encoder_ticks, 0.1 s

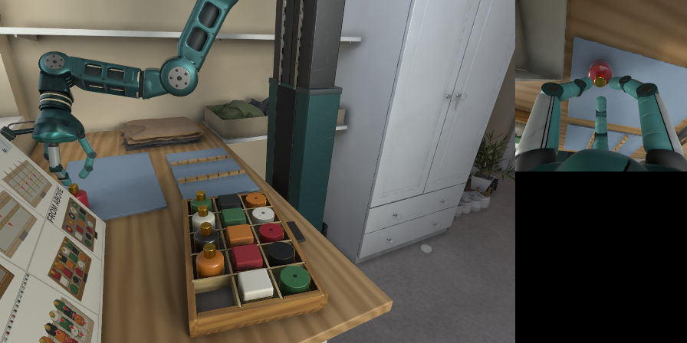R joints 9 21 79 40 -94 101, 515 1 861, 0 0 -100, -26 -97 0, 31, tips 0 -24 152, 20 12 153, -21 12 153. Torso joints 749. Base. Camera 382 768 1179, -39 -82 -42, -91 42 3
2152,2292,2947,2502,978,3199,31,0,-24,152,20,12,153,-21,12,153,749,0,0,2048

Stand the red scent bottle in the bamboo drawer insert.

2150,2291,2929,2501,995,3187,31,0,-23,153,20,12,153,-21,12,153,749,0,0,2048
